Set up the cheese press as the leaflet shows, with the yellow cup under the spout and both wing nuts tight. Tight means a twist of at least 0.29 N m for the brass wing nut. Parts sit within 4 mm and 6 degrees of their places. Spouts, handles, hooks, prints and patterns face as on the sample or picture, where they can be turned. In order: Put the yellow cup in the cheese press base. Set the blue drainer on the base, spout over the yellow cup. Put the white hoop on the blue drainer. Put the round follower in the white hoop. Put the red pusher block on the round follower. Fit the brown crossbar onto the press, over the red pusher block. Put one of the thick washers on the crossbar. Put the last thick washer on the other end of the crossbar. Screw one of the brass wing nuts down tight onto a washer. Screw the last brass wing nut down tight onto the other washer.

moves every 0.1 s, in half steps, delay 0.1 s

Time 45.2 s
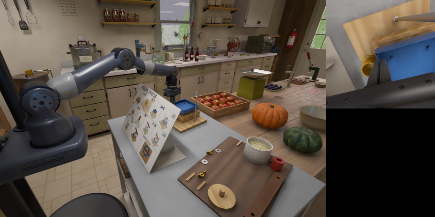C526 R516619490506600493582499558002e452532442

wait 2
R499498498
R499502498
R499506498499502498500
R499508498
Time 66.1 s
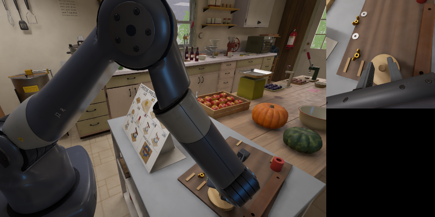C526 R550623342524577559593499463032e492505314

R495528503
R495540503
R498542501
R500536500
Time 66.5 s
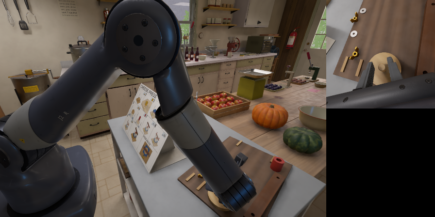C526 R550628343524577559593499463032e494509314

R498524501
R497510499
hold
hold
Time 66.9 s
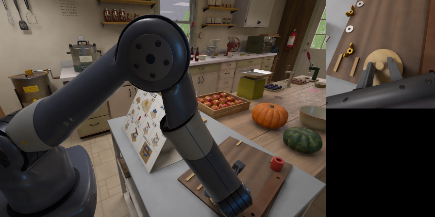C526 R550634343524577559593499463032e497513313

R498498501500500500479
hold
hold
hold
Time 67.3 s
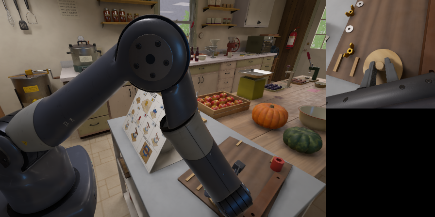C526 R550634343524577559593499463018e497513313

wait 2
R500496500
R500478500
R498456501
R496434509
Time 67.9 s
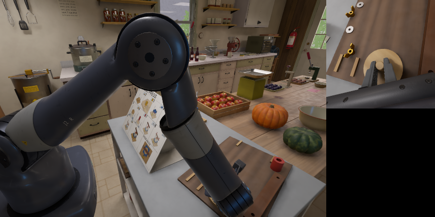C526 R550632343524577559593499463017e496512313

R494422519
R495418532500498500500
R494418547
R491422564
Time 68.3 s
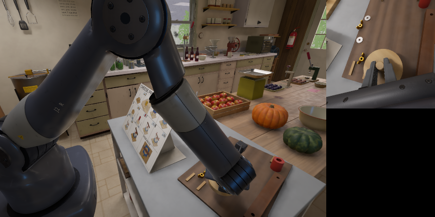C526 R549617347524577559593499463017e488500317

R490430578
R489436588
R489438593
R489440593500498500500
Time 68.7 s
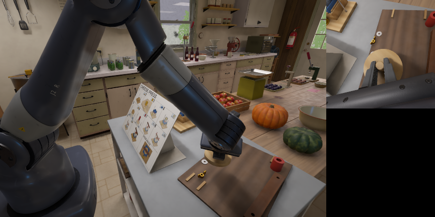C526 R548601363524577559593499463017e479490326

R490440594
R489444597
R489448597
R489450602
